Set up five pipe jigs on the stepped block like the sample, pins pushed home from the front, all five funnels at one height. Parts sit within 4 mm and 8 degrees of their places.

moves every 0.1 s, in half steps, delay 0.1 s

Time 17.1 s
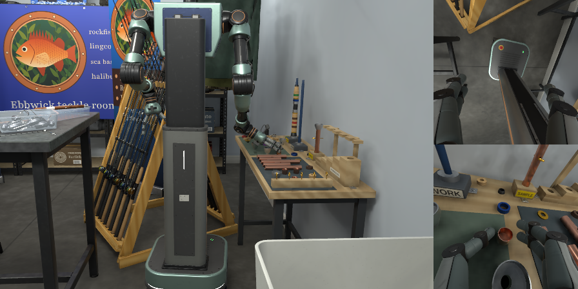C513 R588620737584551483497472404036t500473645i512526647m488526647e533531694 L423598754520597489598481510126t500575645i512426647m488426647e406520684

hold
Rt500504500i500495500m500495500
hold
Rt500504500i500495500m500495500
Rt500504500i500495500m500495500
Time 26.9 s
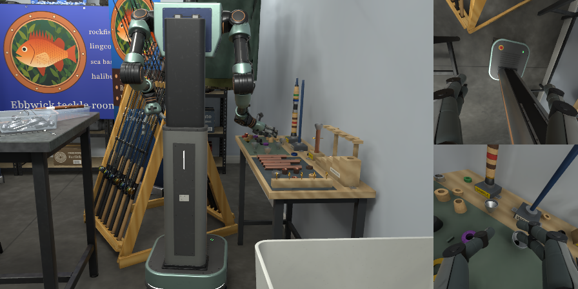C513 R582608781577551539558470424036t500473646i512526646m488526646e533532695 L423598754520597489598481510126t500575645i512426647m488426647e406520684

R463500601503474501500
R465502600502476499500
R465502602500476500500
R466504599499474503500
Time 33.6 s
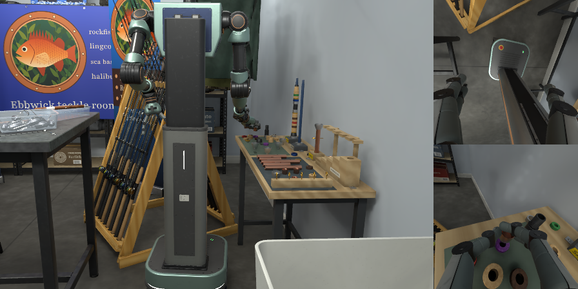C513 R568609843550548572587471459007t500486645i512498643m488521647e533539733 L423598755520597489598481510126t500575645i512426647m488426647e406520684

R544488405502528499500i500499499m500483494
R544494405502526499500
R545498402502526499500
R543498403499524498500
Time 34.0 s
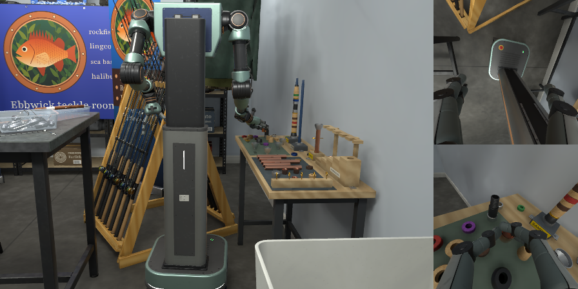C513 R579606821565547560575472441006t500486645i512497642m488521647e535538718 L423598754520597489598481510126t500575645i512426647m488426647e406520684

R541500404499522498500
R542502401499524498500
R539502403500522500500
R539500398500522500500
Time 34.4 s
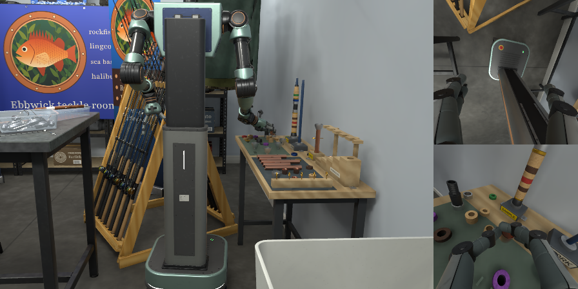C513 R588606799575547547564471428006t500486645i512497642m488521647e538535706 L423598754520597489598481510126t500575645i512426647m488426647e406520684

R538500401501524497500
R537500403501524497500
R534500402500524500500
R533500399500524500500
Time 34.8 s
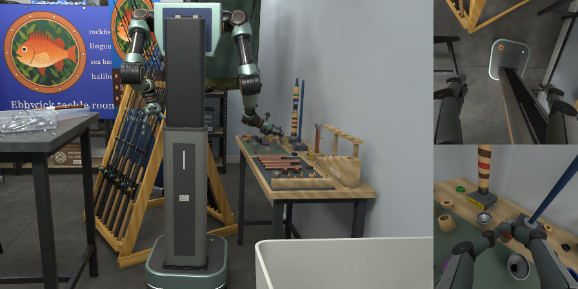C513 R597607777582546534550471418006t500486645i512497642m488521647e543530695 L423598754520597489598481510126t500575645i512426647m488426647e406520684

R531502399500524500500
R529502400500524500500
R528502398501526502500
R528504398499528503500
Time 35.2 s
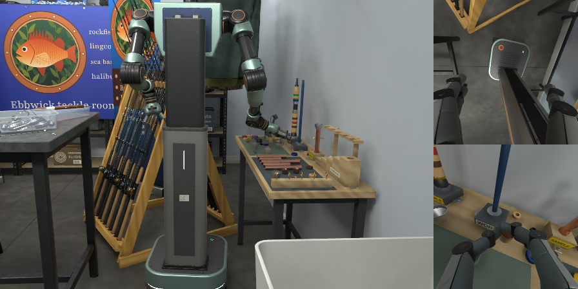C513 R605607751587547517533472410006t500486645i512497642m488521647e549523685 L423598754520597489598481510126t500575645i512426647m488426647e406520684

R527504399499528503500
R528506398499526503500
R529508400497526503500
R532508401497526503500
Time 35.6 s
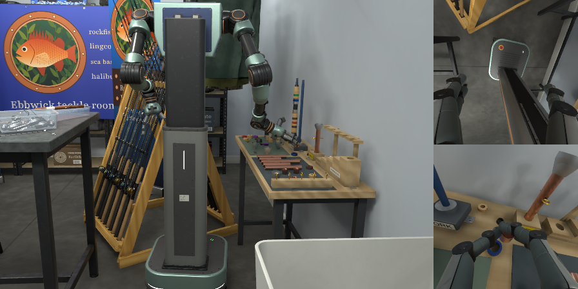C513 R610609731587548501517472405006t500486645i512497642m488521647e553518681 L423598754520597489598481510126t500575645i512426647m488426647e406520684

R533508399500526504500
R536504402500526504500
R540502406499526503500
R545500413499524503500
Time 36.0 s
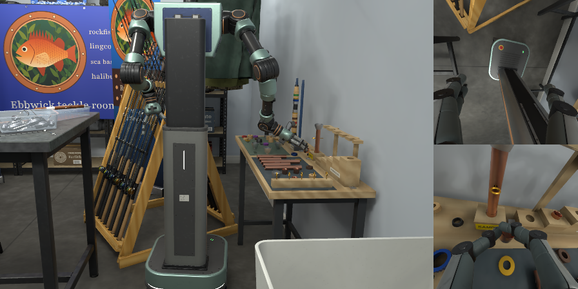C513 R618610708584551484499472404006t500486645i512497642m488521647e559513678 L423598754520597489598481510126t500575645i512426647m488426647e406520684

R549498429500520500500
R553498449500512500500
R552500475500506500500
R541500490
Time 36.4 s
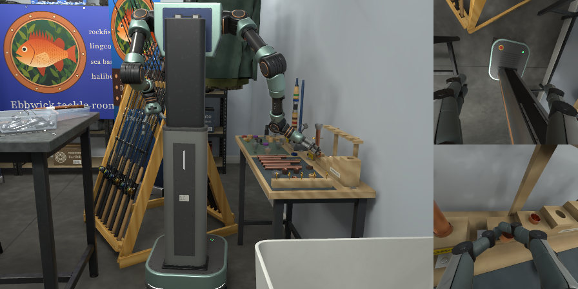C513 R629611691581552472485472405006t500486645i512497642m488521647e566508678 L423598754520597489598481510126t500575645i512426647m488426647e406520684

R525500497
R510500498
R501498502t500510496m500482494
hold
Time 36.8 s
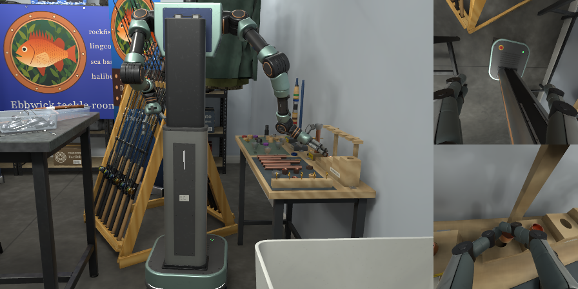C513 R635611689581551471484472405006t500486645i512497642m488521647e569508680 L423598754520597489598481510126t500575645i512426647m488426647e406520684

hold
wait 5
R497498503
hold
hold
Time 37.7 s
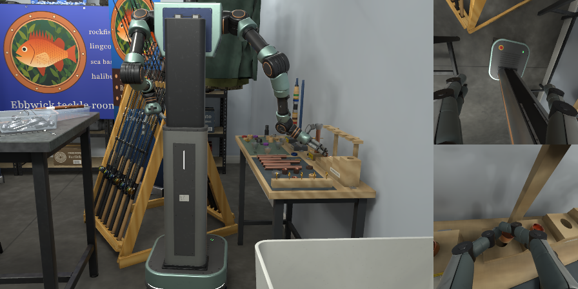C513 R635611690581552471484472405006t500485645i512497642m488521647e569508680 L423598754520597489598481510126t500575645i512426647m488426647e406520684

hold
R497500503498500501500
R496502506496500500500
R495504509494500500500
R494508511492500501500
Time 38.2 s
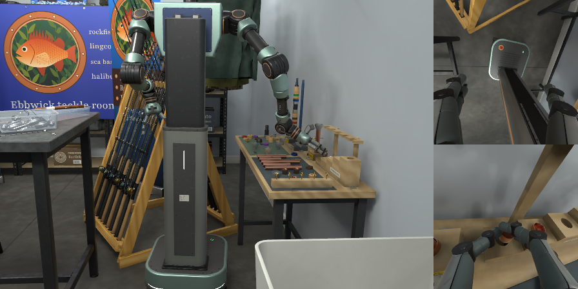C513 R635612691581551470484470406006t500485645i512497642m488521647e569509681 L423598754520597489598481510126t500575645i512426647m488426647e406520684

R495510509494500500500
R498512505
R498510501
R498506501
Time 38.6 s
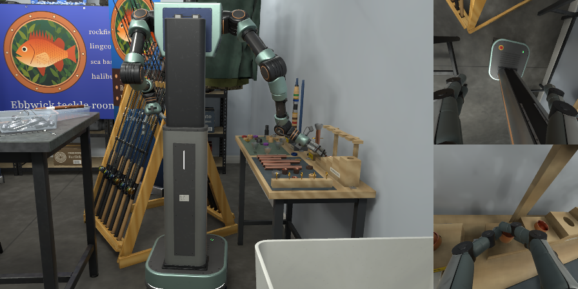C513 R634614692581550468484466407006t500486645i512497642m488520647e567513683 L423598754520597489598481510126t500575645i512426647m488426647e406520684

R499504503
hold
Rt500509497i500499500m500482493
hold
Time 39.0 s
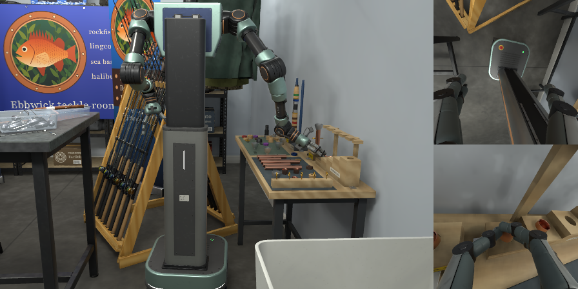C513 R634615692581550468484466407005t500486645i512497642m488520647e566514684 L423598754520597489598481510126t500575645i512426647m488426647e406520684

hold
hold
hold
hold
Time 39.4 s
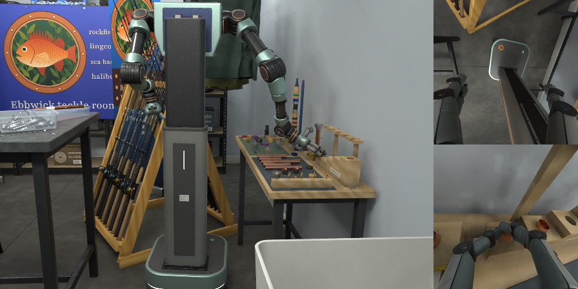C513 R634615692580550468485466407005t500486645i512497642m488519647e566514684 L423598754520597489598481510126t500575645i512426647m488426647e406520684

R496498501498500494500
R496498501497500488500
R496500501499500481500
R496502501497500477500
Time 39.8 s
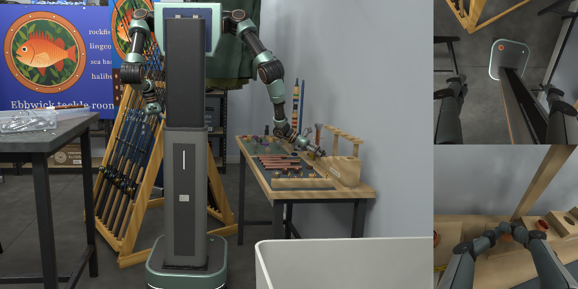C513 R634615692583545468483466407005t500486645i512497642m488519647e565516685 L423598754520597489598481510126t500575645i512426647m488426647e406520684

R496502501497500475500
R494502502497500475500
R496502501497500482500
R496502501497500486500
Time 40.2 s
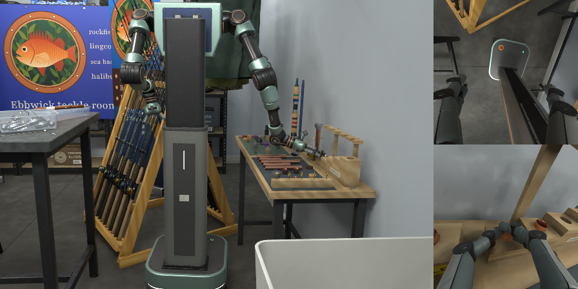C513 R633615692590528467476468408005t500486645i512497642m488519647e557525694 L423598754520597489598481510126t500575645i512426647m488426647e406520684

R497502503499500492500
hold
hold
Rt500508497m500487496
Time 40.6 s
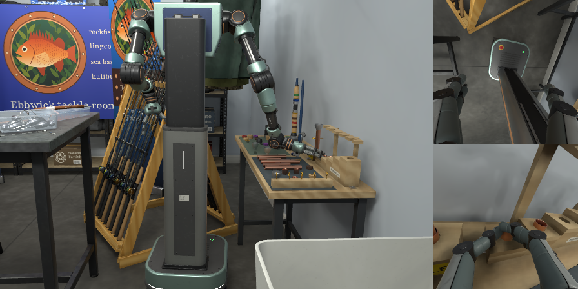C513 R633616692591524467475468409005t500486645i512497642m488519647e556527697 L423598754520597489598481510126t500575645i512426647m488426647e406520684

R498498501t500503499m500495499
Rt500499500i500501500m500501500
R500498500t500498500i500503500m500502500
Rt500496500i500504501m500503500
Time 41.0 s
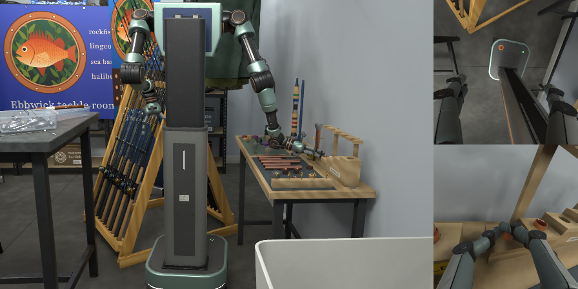C513 R633616692591524467475468409007t500485646i512497642m488521647e556527697 L423598754520597489598481510126t500575645i512426647m488426647e406520684

Rt500495500i500505501m500504500
Rt500487500i500523503m500511500
Rt500486499i500523503m500508499
Rt500486500i500521503m500504500
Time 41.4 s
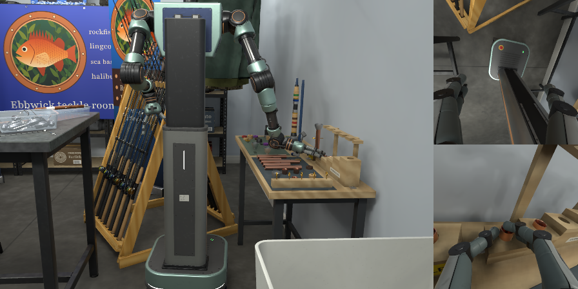C513 R633615691591524467475468409022t500479645i512509644m488526647e556527697 L423598754520597489598481510126t500575645i512426647m488426647e406520684

R499500507t500488500i500512502m500503500
Rt500489500i500506501
Rm500504501
hold
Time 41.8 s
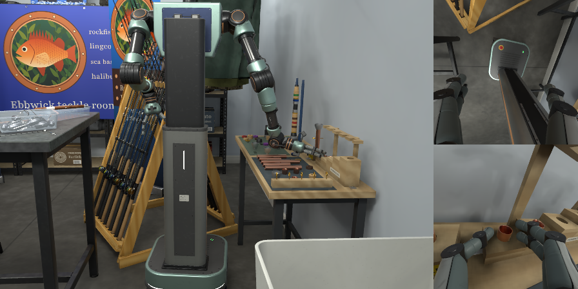C513 R633615691591524467475469408038t500471645i512525647m488526646e557526696 L422598754520597489598481510126t500575645i512426647m488426647e406520684

R502502510t500499500i500499500m500501500
R501500508t500506499i500496499m500495499
R495498509t500512498i500492498m500490498
R486496508497502499500t500514497i500490497m500489497
